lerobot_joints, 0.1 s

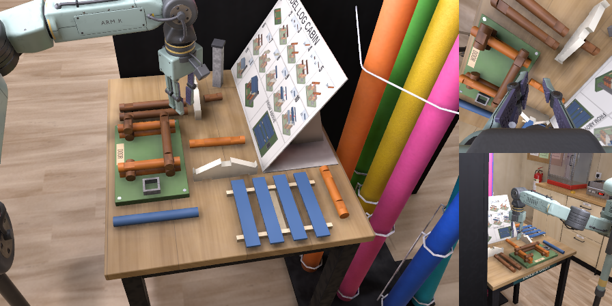R joints -101 109 86 92 -107 -93 -119, 543 433 117, -1 2 -100, 79 61 1, 27. Torso joints 618. Base. Camera 569 -360 773, 8 68 -73, 100 -8 3
{"j1.pos": -101.2, "j2.pos": 108.7, "j3.pos": 86.5, "j4.pos": 91.6, "j5.pos": -107.5, "j6.pos": -92.9, "j7.pos": -119.3, "grip.pos": 23, "t1.pos": 618.2, "forward.pos": 0.0, "left.pos": 0.0, "turn_left.pos": 0.0}

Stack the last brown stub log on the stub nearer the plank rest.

{"j1.pos": -96.3, "j2.pos": 109.1, "j3.pos": 90.6, "j4.pos": 83.0, "j5.pos": -106.8, "j6.pos": -91.7, "j7.pos": -130.1, "grip.pos": 23, "t1.pos": 619.0, "forward.pos": -0.1, "left.pos": 0.1, "turn_left.pos": 0.0}
